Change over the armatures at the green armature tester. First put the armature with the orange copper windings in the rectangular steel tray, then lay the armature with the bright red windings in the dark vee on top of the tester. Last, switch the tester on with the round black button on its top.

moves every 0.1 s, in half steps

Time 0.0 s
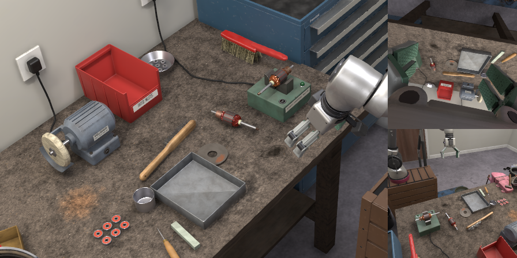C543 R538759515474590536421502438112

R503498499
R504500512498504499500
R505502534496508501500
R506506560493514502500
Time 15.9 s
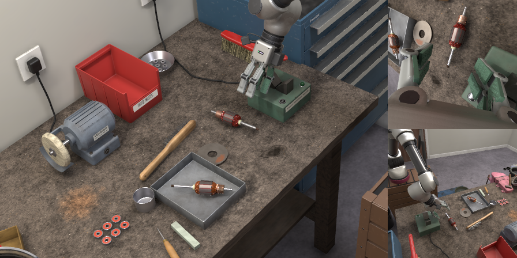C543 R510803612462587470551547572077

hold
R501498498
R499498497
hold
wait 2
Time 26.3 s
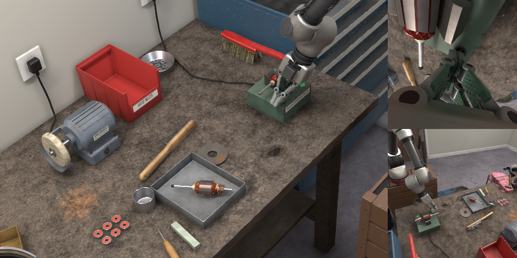C543 R528811609456590495570531436000

R503506499
R501498498
hold
hold
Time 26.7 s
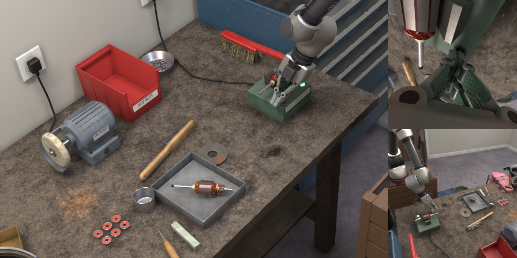C543 R528811609456590495570531436000

hold
hold
hold
R503486499
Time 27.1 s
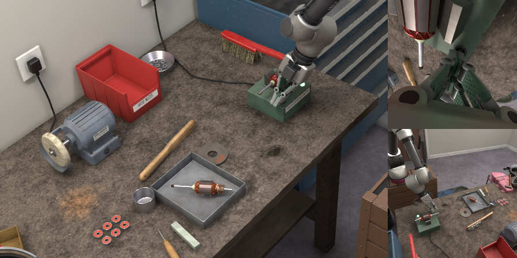C543 R528811609456590495570531436000

R503472499
R503450499
R504434499
R513414500
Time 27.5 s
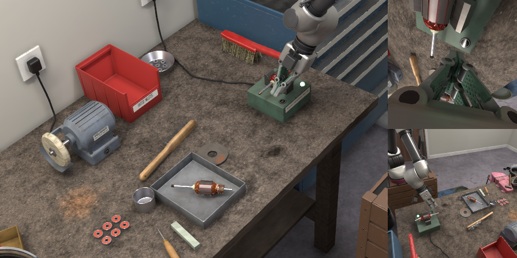C543 R528802609456590495570531436000

R521402501500500500540
R527398501500500500540
R531404503500500500540
R527420501500500500540
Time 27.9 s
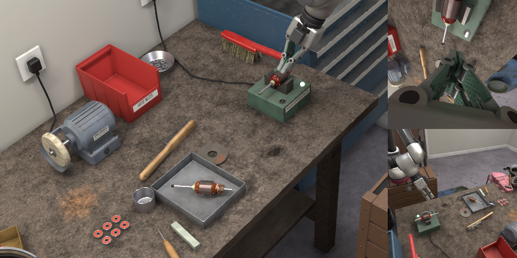C543 R534780609455589495570531435006

R521440501500500500540
R511468500501500498540
R504488499501500498530
hold
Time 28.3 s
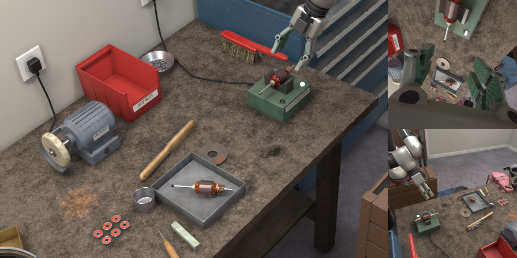C543 R536774610456590495570531435070

hold
hold
hold
hold
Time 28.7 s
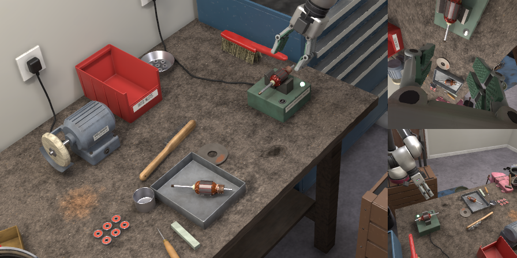C543 R536774610456590495570531435070

hold
hold
hold
hold
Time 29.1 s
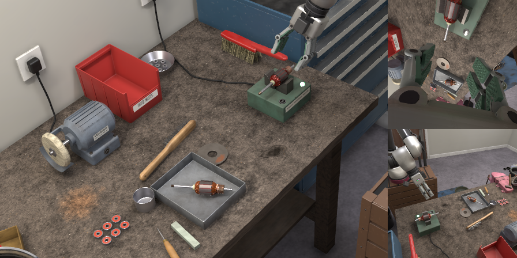C543 R536774610456590495570531435070

hold
hold
hold
hold
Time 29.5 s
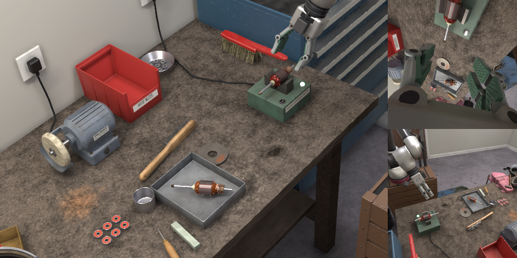C543 R536774610456590495570531435070

hold
hold
hold
hold
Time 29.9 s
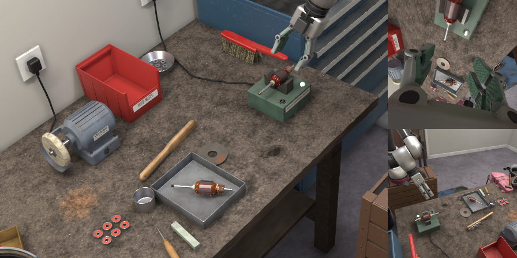C543 R536774610456590495570531435070

done
